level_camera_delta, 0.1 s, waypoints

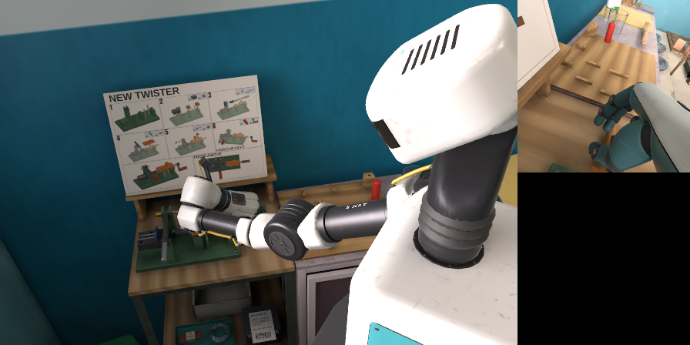R -88 827 936, 3 93 38, 99 -7 10, 21, tips 15 29 124, 23 65 126, 6 64 125, -10 40 66, -21 38 60. Base. Camera 911, -4 59 81, 100 7 0

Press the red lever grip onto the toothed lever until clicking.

R501480493499499501518t500491500i500509500m500510500r500501500l500500500 B500500500
